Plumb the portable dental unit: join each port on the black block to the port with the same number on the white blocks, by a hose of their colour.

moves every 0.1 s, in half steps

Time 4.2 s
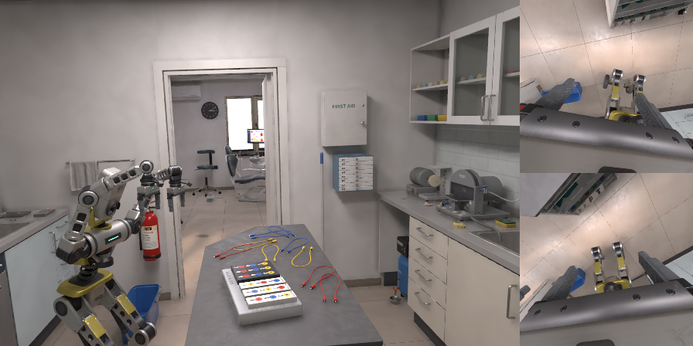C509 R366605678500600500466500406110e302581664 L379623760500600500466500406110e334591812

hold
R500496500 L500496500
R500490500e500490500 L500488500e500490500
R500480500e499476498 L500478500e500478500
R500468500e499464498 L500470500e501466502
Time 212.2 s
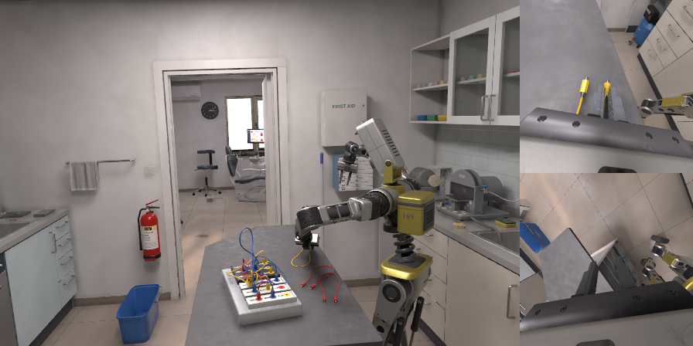C509 R617599772482597517593522472032e692572779 L559663699526564572594500466009e544597594

L489420488498502508500
L478402474496504515500
L464402457494506523500
L456410445491508530500
L450418440489510534500
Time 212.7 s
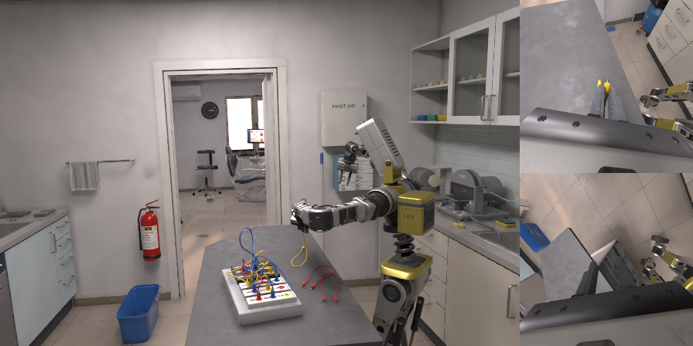C509 R617598772482597517593522472032e692572779 L550637688515572567590517461009e553594581

L446426435486512536500
L443440430482514538500
L440452425479514541500
L437464422474514544500
L439476420471516546500
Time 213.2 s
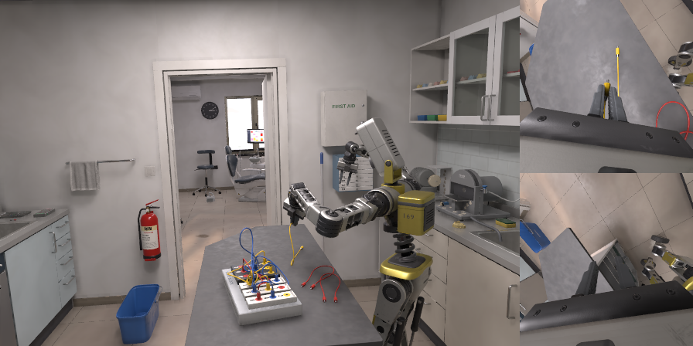C509 R617598772482597517593522472032e692572779 L534623668492585551573540444009e559596574

L439486420468516546500
L440492418466516542500
L440498418462518540500
L442504418459518540500
L443506415458518538500e518518488
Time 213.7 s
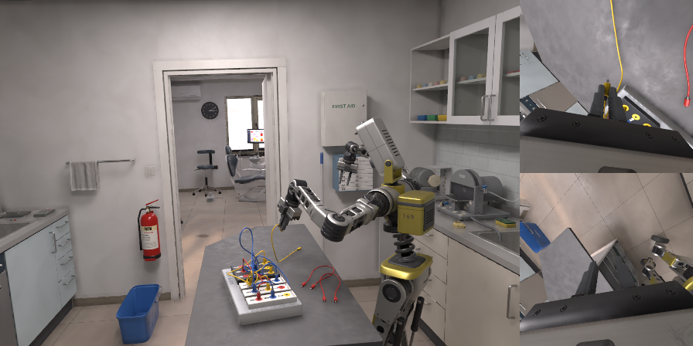C509 R617599772482597517593522472032e692572779 L518622645463590524545540420009e564599570

L445508414456518535500e518522488
L450514411455516530500
L453522409457516526500
L462532408460516522500
L473544410462514518500
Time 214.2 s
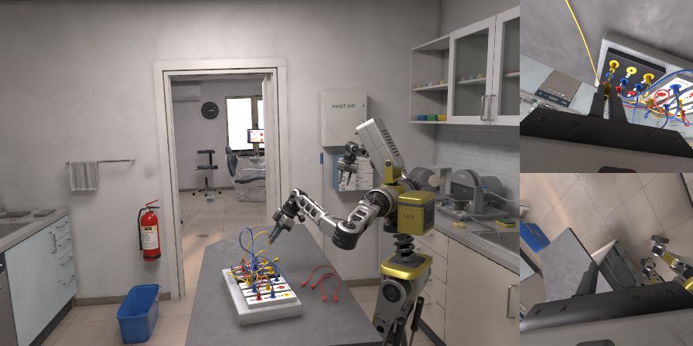C509 R617598772482597517593522472032e692572779 L505628620442582497523513404009e572605564

L481554426471512515500e554524476
L488558446480508509500e542522484
L493552471487504506500e527508489
L497540488494502502500
L501520497
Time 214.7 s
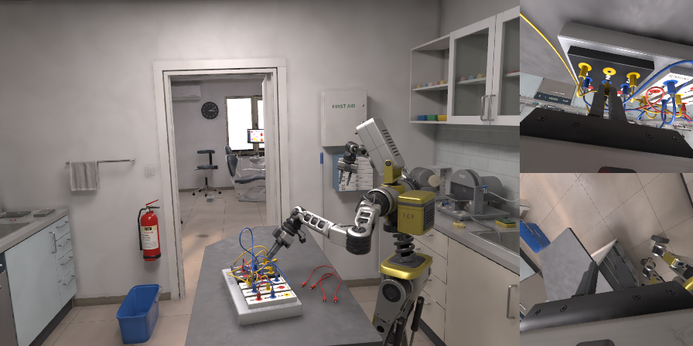C509 R617598772482597517593522472032e692571779 L503642609437577489517500402009e582608560

L500506500
hold
L500500500
L500502500
L500508500
L498516501
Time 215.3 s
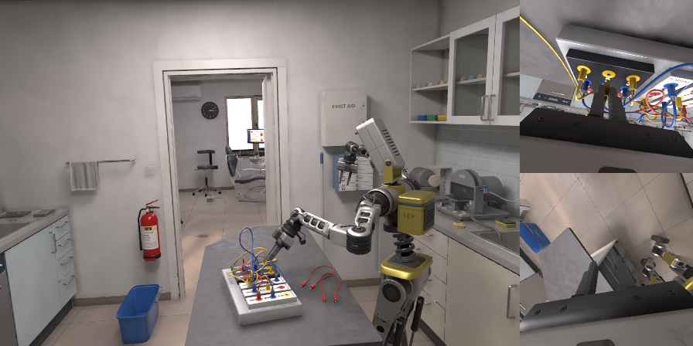C509 R617598772482597517593522472032e692572779 L503643609437577489517500402009e582608560

L498518501
L500516500
L500512500
L500512500
L500514500501500497500
